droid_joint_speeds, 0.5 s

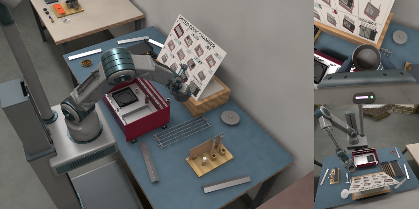R joints 59 34 57 124 -28 10 -19, 560 -25 217, 48 28 -83, 52 -86 1, 78. Torso joints 542. Base. Camera -10 -899 1252, 30 61 -74, 89 -45 0

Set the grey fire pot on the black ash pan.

[0.15, 0.15, 0.47, 0.26, -0.17, 0.15, -0.26, 0.38, -0.001, 0.000, 0.000, 0.000]
